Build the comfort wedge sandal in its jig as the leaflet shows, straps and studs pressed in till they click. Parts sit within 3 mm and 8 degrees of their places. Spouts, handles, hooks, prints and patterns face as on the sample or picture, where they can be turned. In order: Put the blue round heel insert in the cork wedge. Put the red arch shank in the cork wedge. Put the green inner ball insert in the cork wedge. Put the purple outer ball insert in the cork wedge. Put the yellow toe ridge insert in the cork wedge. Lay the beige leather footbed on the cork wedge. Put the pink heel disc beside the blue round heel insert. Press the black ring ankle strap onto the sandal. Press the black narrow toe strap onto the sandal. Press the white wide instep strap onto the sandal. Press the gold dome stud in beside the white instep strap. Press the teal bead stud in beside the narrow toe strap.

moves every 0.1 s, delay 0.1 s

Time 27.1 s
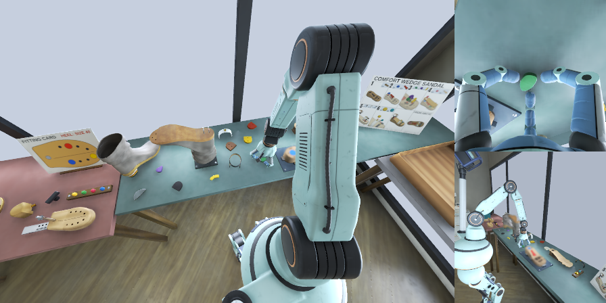C557 R547680354499600500458500591039t500472633i524514633m476514633e544536322

hold
hold
Rt500505500i496498500m504498500
hold
R500500500i496498500
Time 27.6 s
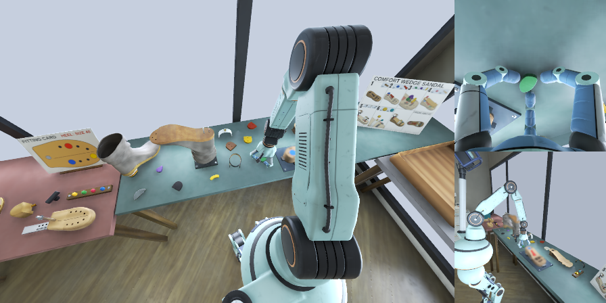C557 R547680354499600500458500591035t500475633i522513632m478513632e544537323

Rt500503500i496498500m504498500
Rt500503500i496498500m504498500
Rt500503500i496498500m504498500
Rt500499500i500499500m500499500
Rt500500499i498499499m501499499
